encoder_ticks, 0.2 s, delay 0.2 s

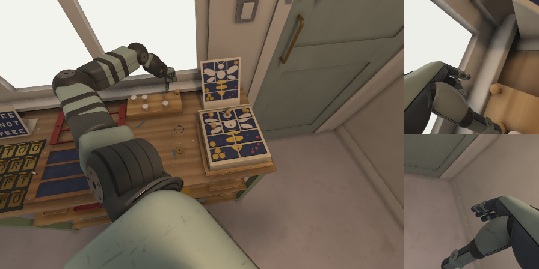R joints 153 -12 -60 123 -57 -9 -17, 430 -356 359, 0 0 -100, 100 0 0, 81, tips 13 -10 103, 18 89 104, 3 90 105, -11 90 102. L joints 149 94 24 82 47 15 -76, 430 620 139, -2 1 -100, -87 -50 1, 59, tips 12 10 103, 13 -87 104, 5 -37 63, -8 -34 55. Torso joints 798. Base. Head 47 58. Camera 100 52 716, 36 38 -85, 73 -69 0
3785,1911,1362,3451,1400,1948,1852,81,13,-10,103,18,89,104,3,90,105,-11,90,102,3739,3120,2324,2982,2586,2215,1185,59,12,10,103,13,-87,104,5,-37,63,-8,-34,55,798,0,0,2048,2580,2712

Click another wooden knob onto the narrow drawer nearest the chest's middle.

3786,1911,1361,3452,1400,1948,1852,81,13,-10,103,18,89,104,3,90,105,-11,90,102,3705,3223,2465,3032,2651,2270,960,38,13,-7,104,13,-75,105,5,-36,63,-8,-34,55,798,0,0,2048,2579,2712
